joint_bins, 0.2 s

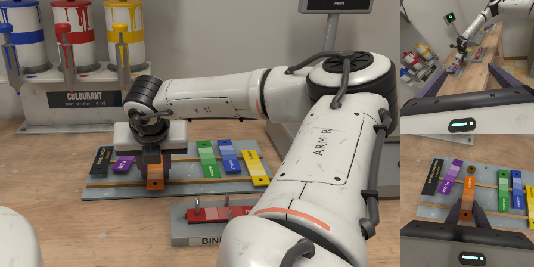R joints 108 49 -116 95 -110 60 67, 627 -313 33, 53 -12 -84, -22 -98 0, 35. L joints 59 37 -21 141 -98 77 4, 362 15 279, 39 -84 -38, -91 -29 -30, 128. Torso joints 316. Camera -45 -192 458, 85 -28 -44, -31 -95 1

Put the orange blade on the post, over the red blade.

135 128 132 129 133 139 130 50 128 128 128 128 128 128 128 255 128
